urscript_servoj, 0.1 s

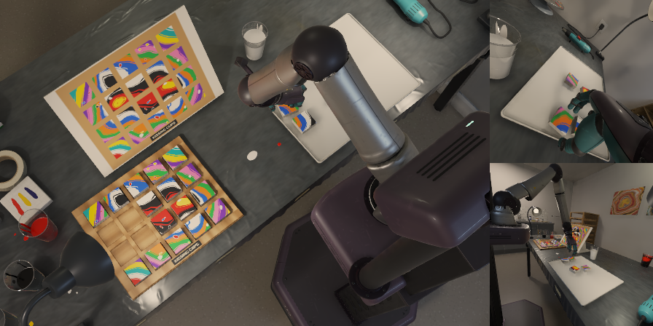R joints -20 49 1 106 131 -50 -31, 466 30 65, 0 0 -100, 4 -100 0, 58, tips 15 10 124, 24 83 125, 6 83 126, -10 40 66, -22 40 59. Torso joints 709. Base. Camera -64 463 1448, 29 -17 -94, -51 -86 0
servoj([-0.3413, 0.8622, 0.0117, 1.8515, 2.2825, -0.8650, -0.5437])
rq_move(100)
set_thumb([0.015, 0.010, 0.124])
set_index([0.024, 0.083, 0.125])
set_middle([0.006, 0.083, 0.126])
set_ring([-0.010, 0.040, 0.066])
set_little([-0.022, 0.040, 0.059])
set_torso([0.709])
set_base([0.000, 0.000, 0.0000])

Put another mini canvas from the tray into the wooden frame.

servoj([-0.2980, 0.8955, 0.0122, 1.8092, 2.3463, -0.8990, -0.5197])
set_thumb([0.014, 0.009, 0.124])
set_index([0.024, 0.084, 0.125])
